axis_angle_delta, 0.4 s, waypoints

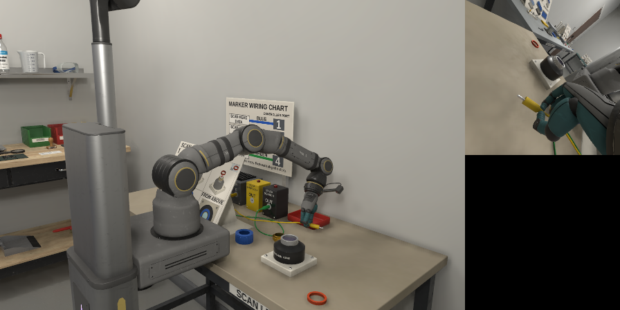R 486 -125 40, -4 2 -100, -97 -26 3, 0, tips 14 32 89, 16 44 91, 5 36 55. Base. Camera -445 -854 531, 62 75 -21, 77 -64 0

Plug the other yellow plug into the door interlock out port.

position: -1.3 3.9 3.3; rotation: 0.08 -0.19 0.98 16.4; thumb: 0.4 1.9 -1.3; index: 0.4 -1.8 -1.4; middle: 0.0 0.1 -0.2
base: 0.0 0.0 0.0
